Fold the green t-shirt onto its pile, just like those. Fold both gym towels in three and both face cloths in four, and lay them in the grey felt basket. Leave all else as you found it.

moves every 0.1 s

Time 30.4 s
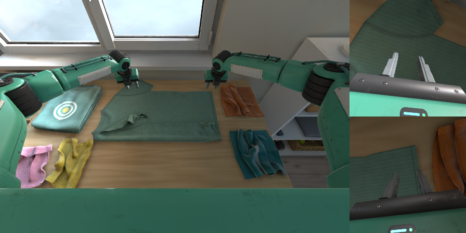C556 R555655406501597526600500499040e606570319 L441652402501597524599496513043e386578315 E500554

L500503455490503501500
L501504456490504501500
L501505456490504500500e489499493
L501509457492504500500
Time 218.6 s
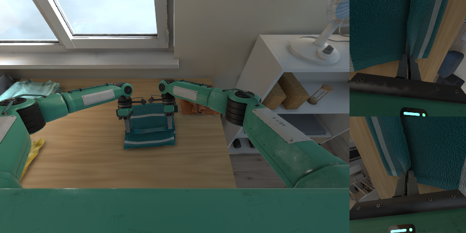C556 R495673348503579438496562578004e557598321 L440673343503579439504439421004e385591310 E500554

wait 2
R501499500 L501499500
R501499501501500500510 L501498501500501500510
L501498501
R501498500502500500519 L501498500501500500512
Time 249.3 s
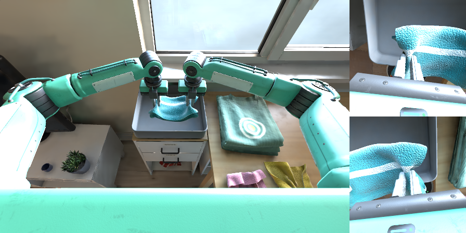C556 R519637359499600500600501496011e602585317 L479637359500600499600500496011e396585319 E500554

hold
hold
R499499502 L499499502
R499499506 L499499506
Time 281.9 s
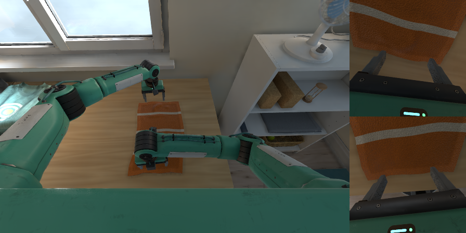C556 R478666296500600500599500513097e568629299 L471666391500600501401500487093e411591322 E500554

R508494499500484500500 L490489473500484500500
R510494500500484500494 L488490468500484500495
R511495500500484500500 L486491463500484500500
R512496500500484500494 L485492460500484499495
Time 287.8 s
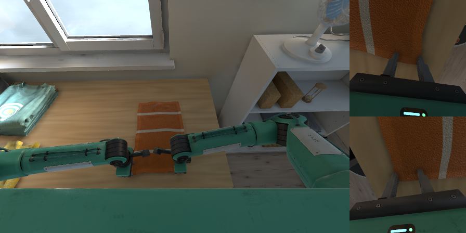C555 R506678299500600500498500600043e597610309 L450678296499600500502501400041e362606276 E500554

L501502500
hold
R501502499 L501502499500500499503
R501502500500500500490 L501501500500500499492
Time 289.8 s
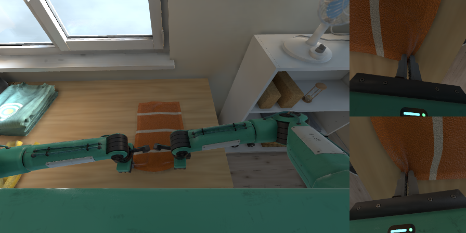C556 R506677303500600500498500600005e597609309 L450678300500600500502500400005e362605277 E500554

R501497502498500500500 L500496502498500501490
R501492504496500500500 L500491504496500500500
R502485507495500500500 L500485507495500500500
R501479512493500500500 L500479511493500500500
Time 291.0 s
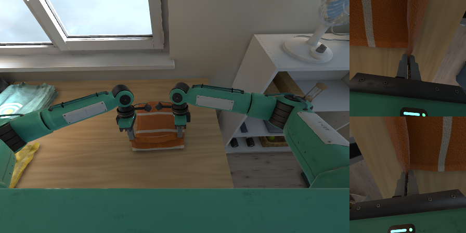C556 R507659331501593463499537593004e593597317 L450659328501593463502463407004e372598296 E500554

R501505531490500500500 L500505531490500500500
R501511529490500500500 L500511529490500500500
R501516526490500500500 L501515527490500500500
R501519522490500500500 L501518523491500500500
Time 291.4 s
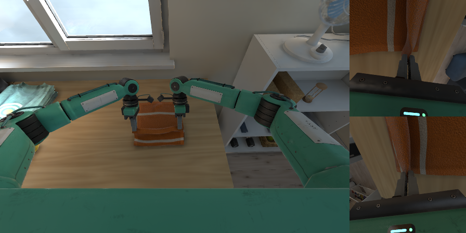C556 R507664342501587450498550587004e583599319 L451664340501587450502450414004e384601304 E500554

R501520518491500499500 L501519519492500500500
R501517513493500499500 L501518513493500500500
R501514507495500500500 L500514507494500500500
R501510503496500500500 L500509503496500500500
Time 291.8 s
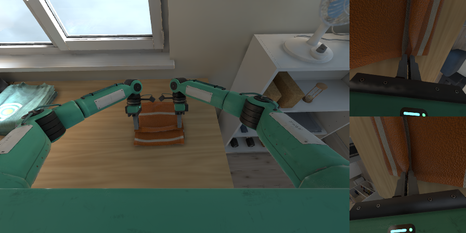C556 R507672349501580440499560580004e572602319 L451672346501580440502440420004e394604308 E500554

R501506502 L501505502
L501502501
R501500499
L501499499499500500500
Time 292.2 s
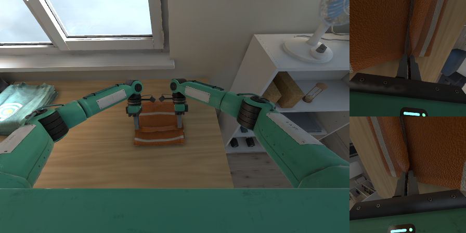C556 R507673350501579439499561579004e569602319 L451673347501579439502439421004e395605309 E500554

R501499499499500500500
Re495496502
L500499499
hold
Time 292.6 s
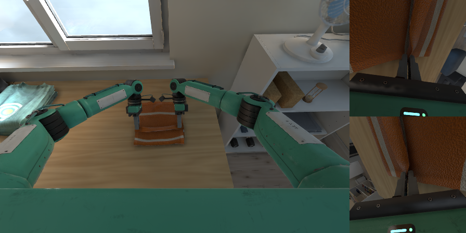C556 R508673350501579438499562579004e569601320 L451673347501579439502439421004e396605309 E500554

hold
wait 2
R500499500501499500510 L500499500500500500510
R500499501 L500499501
R501498501502500500513 L501498501502500500512
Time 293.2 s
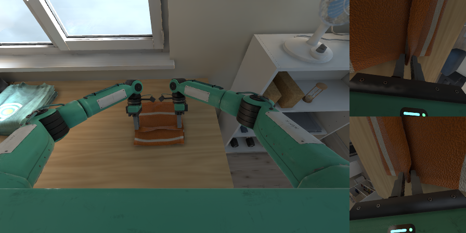C556 R507673350502579439498561579024e569601320 L451673348501579439502439421024e396605309 E500554

R501497501503500501500 L501497501504500501500
R501497501505500501510 L501497501505500501510e497495501
R501498502508500500500 L501498502507500500500
R500498502509500500500 L500498503509500500500
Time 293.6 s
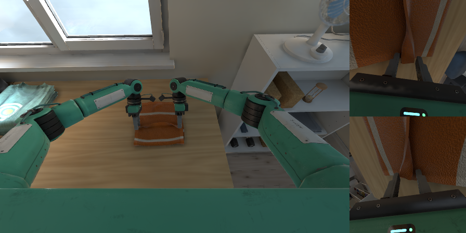C556 R507673351501585447498553585036e572600320 L451673349501585447502447415036e393603309 E500554

R500498501507500500500 L500499501507500500500
R501499500504500500500 L500499500504500500500
R500500500504500501500 L501500499504500500500
R501501500505500501500 L501501500505500500500
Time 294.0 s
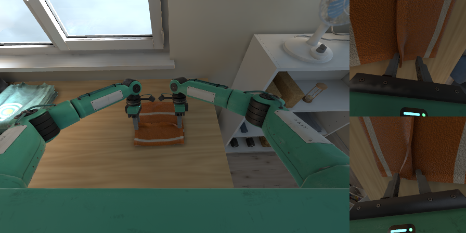C556 R507673352501589454497546589036e576599320 L451673349501589454502454411036e390602307 E500554

R501501501507500500500 L501501501507500500500
R500501503509500500500 L500501502509500501500
R500501505511500500500 L500501504511500501500
R501502506512500501500 L500501507512500500500
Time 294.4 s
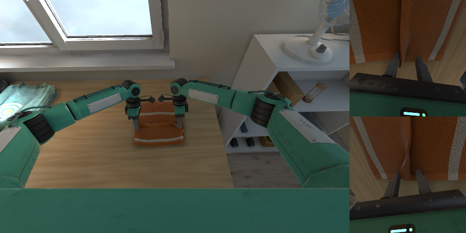C556 R507674354501595467497533594036e580599320 L451674351500594467502467406036e387602305 E500554

R501502508513500501500 L500501509513500500500
R500501510513500500500 L501501510514500500500
R500501514513500500500 L500501514513500500500
R500501517512500501500 L500500518512500501500
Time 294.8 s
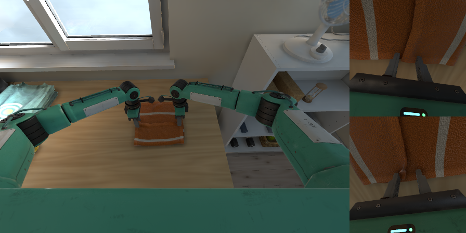C556 R507675359501599484497516599036e583598319 L450675356500599484502484401036e383602303 E500554

R500501521512500501500 L501500521512500501500
R500499523511501500500e497494504 L500499523511500500500e502496504
R499495521507500500500 L499495521507500500500
R498490520503500500504 L499490519503500500504
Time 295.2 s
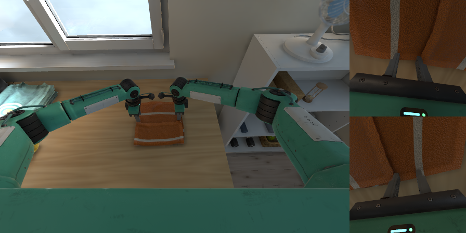C556 R507674370500600499497501600036e583595320 L450674367499600499502500400036e384600304 E500554

R498486518 L500486517
R499483517 L499483517
R499485517 L499485518
R498489518 L500488518
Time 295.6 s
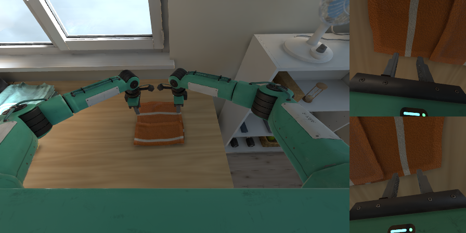C556 R506668377501600500498500600040e579592323 L450668375500600500502500400040e387597308 E500554

R499491519 L500490519
R499491519 L499492519
R499492518501500501503 L499493518
R500494515 L499494516
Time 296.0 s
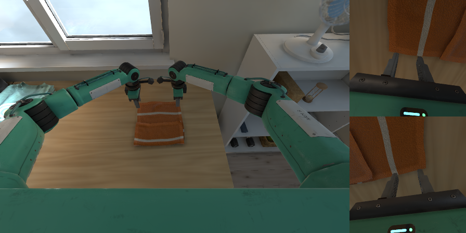C556 R505664387500600500498500600043e573590324 L449665384500600500502500400040e391595312 E500554

R500496512 L500495512
R500497509 L500496509
R500498506 L500497506
R501498503 L501498503
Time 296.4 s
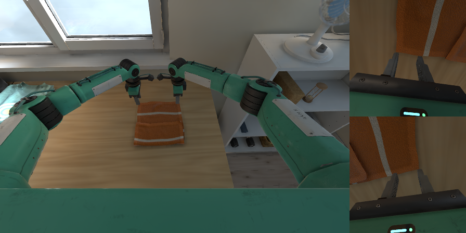C556 R505664391500600500498500600043e569589325 L449664388500600500502500400040e394594314 E500554

R501498501 L501499501
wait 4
L500499499
hold
L500498498
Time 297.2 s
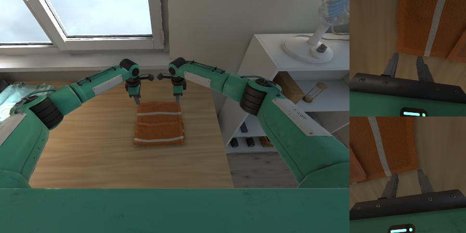C556 R505664391500600500498500600043e569589325 L449664389500600500502500400040e395594314 E500554

L500498498
L500499499
hold
R501505499 L501504499
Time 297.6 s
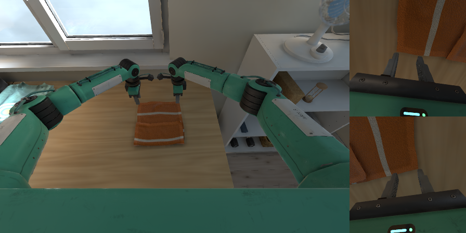C556 R505664391500600500498500600043e569589325 L449664388500600500502500400040e395594314 E500554

R501514499 L501513499
R501520499e487507498 L500521500
R501522499 L499522500
R501516499500500500500 L500516499
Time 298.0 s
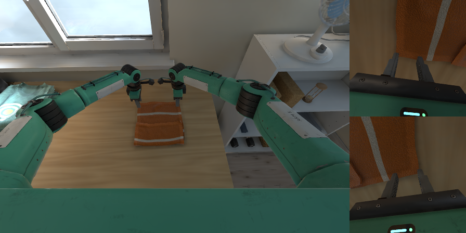C556 R505671391500600500498500600043e565592324 L448671389499600500502500400040e397598313 E500554

R501507498 L501507499
R501500498 L501500499
hold
hold
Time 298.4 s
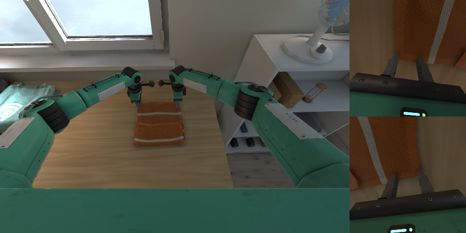C556 R506674391500600500498500600043e565593323 L448674389499600500502500400040e398599313 E500554

R501501499 L500501499
R501505499 L500504499500500499500
R500507498 L501507499
R500508498 L501508499
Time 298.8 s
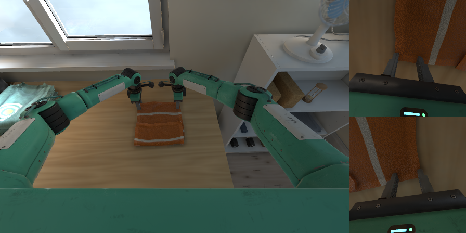C556 R506677391500600500498500600043e564594323 L448677389500600500502500400040e398600313 E500554

R501507499 L501507499
R501507499500500500497 L500506499
R501506499500500500496 L500506499500500500503
R501505499 L500505499500500500503
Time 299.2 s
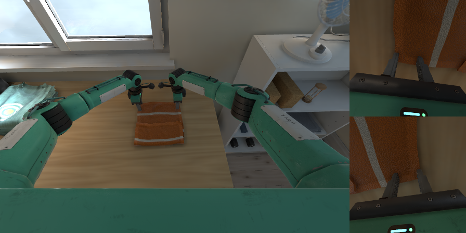C556 R505678392500600500498500600039e562595324 L448679390501600500502500400040e399601314 E500554

R501504499 L500504499500500500503
R501503499
L500503498
L500503498500500501497
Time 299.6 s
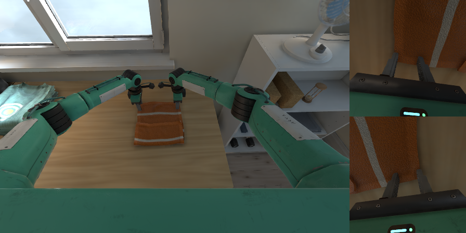C556 R505678392500600500498500600039e562595323 L448678389501600500502500400042e399601314 E500554

R501502498500500500494 L500503497500500501490
R501502497 L500502496
R502502496500500500492 L500502496500500500494
R502502495 L500503494
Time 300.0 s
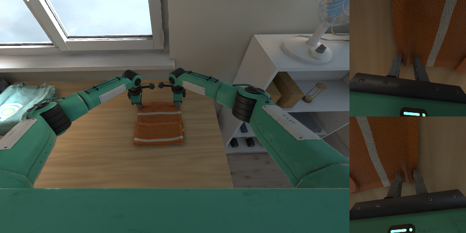C556 R505678391500600500497500600025e563595323 L448678388500600500502500400026e398601313 E500554

R502503495500500500494 L500503494500500500493
R501503494 L500502494
R501503494500500500492 L500503495500500500493
R501502494 L500503495
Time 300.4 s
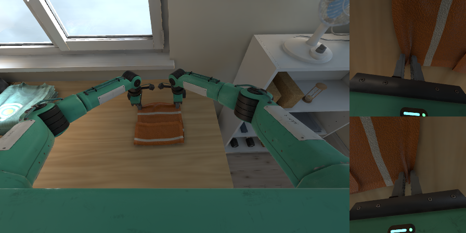C556 R506678390500600500498500600012e565595323 L448678387500600500502500400013e397601312 E500554

R502503494500500500494 L500503494500500500494
R502503493500500500494 L500503493500500500494
R502503493 L500503493
L500503495499500501500
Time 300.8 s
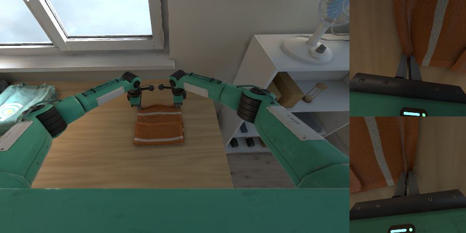C556 R506678388500600501497499600005e568596323 L449678385501600501502501400006e395601311 E500554

hold
R501503498499500499490 L500503498500500500490
L500503498500500500500
hold
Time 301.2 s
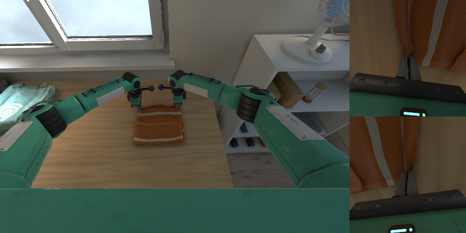C556 R506678388501600500497500600004e567596323 L448678385501600501502501400004e395601311 E500554

hold
R501501497 L500501497
R501498496501500500500 L500498496501500500500
R501493494503500501500 L500493494503500500500
